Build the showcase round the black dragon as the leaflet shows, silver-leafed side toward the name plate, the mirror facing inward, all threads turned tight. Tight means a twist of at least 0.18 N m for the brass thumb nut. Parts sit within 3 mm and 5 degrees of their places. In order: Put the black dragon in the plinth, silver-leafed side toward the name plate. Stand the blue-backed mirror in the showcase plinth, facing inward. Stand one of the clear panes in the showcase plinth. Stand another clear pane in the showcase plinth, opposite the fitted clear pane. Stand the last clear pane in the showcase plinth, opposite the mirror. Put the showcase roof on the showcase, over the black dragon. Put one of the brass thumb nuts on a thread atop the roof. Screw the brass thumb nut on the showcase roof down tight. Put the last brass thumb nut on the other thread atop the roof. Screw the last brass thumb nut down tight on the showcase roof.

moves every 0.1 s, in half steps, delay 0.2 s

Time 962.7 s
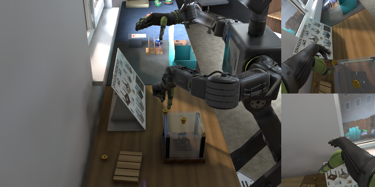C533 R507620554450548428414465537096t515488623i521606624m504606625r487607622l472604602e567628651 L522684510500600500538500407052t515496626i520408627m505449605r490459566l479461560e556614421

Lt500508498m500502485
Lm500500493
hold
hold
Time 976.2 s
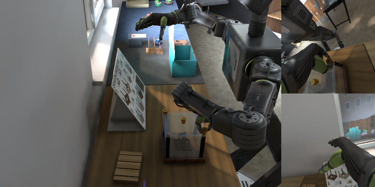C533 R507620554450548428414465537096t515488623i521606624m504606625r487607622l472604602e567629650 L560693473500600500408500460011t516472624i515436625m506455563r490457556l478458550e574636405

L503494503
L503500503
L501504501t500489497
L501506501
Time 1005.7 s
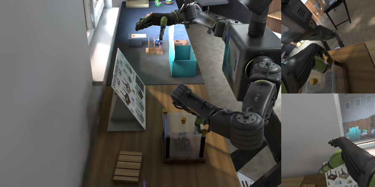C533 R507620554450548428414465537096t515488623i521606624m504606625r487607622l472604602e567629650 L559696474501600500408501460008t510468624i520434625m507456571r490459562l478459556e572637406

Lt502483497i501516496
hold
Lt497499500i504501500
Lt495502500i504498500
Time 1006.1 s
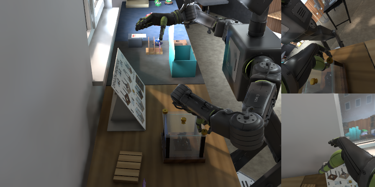C533 R507620554450548428414465537096t515488623i521606624m504606625r487607622l472604602e567629650 L559696473501600500408501460001t503464624i527438626m507456571r490459562l478459556e572637406

Lt497504500i503497500
Lt503506500i497494500
Lt511508500i490493500
Lt515507500i485494500
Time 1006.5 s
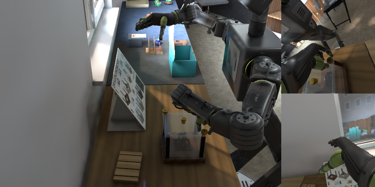C533 R507620554450548428414465537096t515488623i521606624m504606625r487607622l472604602e567629650 L559696474501600500408501460005t499466624i531436626m507456571r490459562l478459556e572637406

Lt513504499i488498499
Lt507497499i494504499
Lt503489498i499511498
Lt501485497i502515497
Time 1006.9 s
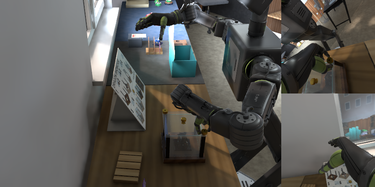C533 R507620554450548428414465537096t515488623i521606624m504606625r487607622l472604602e567629650 L559696474501600500408501460014t515473624i516430625m507456571r490459562l478459556e572637406

Lt498486497i502514497
hold
Lt497487496i503514496
Lt497486496i505514496
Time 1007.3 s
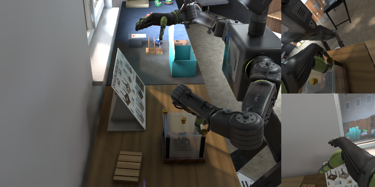C533 R507620554450548428414465537096t515488623i521606624m504606625r487607622l472604602e567629650 L559696474501600500408501460009t515469624i515434625m507456571r490459562l478459556e572637406

Lt497485496i505515496
Lt498484497i505515496
Lt499483497i503516496
Lt500483497i501516496
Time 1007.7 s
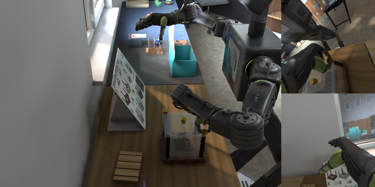C533 R507620554450548428414465537096t515488623i521606624m504606625r487607622l472604602e567629650 L559696474501600500408501460008t509468624i521435626m507456571r490459562l478459556e572637406

Lt503484497
Lt497498500i502502500
Lt496501500i504499499
Lt495502500i504498499
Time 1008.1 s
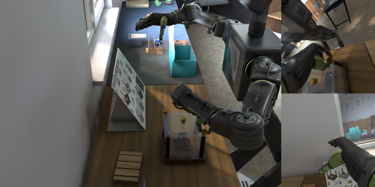C533 R507620554450548428414465537096t515488623i521606624m504606625r487607622l472604602e567629650 L559696473501600500408501460001t502464624i528438626m507456571r490459562l478459556e572637406

Lt500505500i500496500
Lt508508500i493493500
Lt515508500i487493500
Lt515506500i486495500
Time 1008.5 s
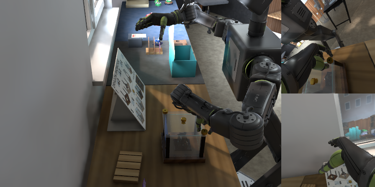C533 R507620554450548428414465537096t515488623i521606624m504606625r487607622l472604602e567629650 L559696474501600500408501460007t500467624i530435625m507456571r490459562l478459556e572637406

Lt510499499i491501500
Lt504492498i497509499
Lt501486497i501515497
Lt498486497i503515497
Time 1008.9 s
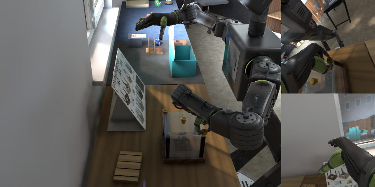C533 R507620554450548428414465537096t515488623i521606624m504606625r487607622l472604602e567629650 L559696474501600500408501460014t516472624i515431625m507456571r490459562l478459556e572637406

Lt498487497
Lt498487496i503514496
Lt498486496i503514495
Lt497485496i504514495
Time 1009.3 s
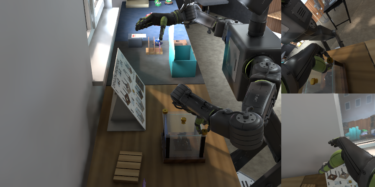C533 R507620554450548428414465537096t515488623i521606624m504606625r487607622l472604602e567629650 L559696474501600500408501460009t514469624i516434626m507456571r490459562l478459556e572637406

Lt497484497i504515496
Lt499483497i504515496
Lt500483497i502516496
Lt502483497i500516496
